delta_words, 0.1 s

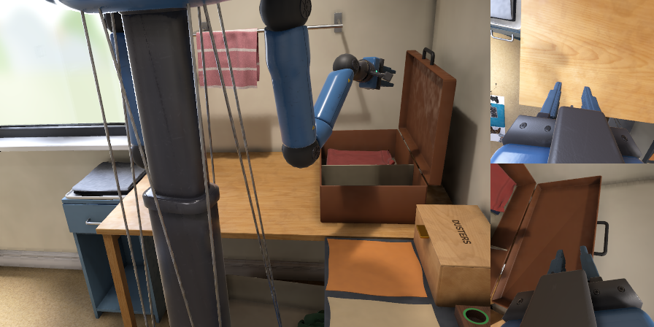R 452 310 1394, 76 32 56, 19 -94 28, 31. L -352 534 1467, 4 98 20, 99 -1 -17, 41. Base. Camera 1516, -3 38 92, 100 8 0

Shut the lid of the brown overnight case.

R right 17 up 21 away 8 tipaway 5 cw 3 tipright 3 L right 0 B500500500
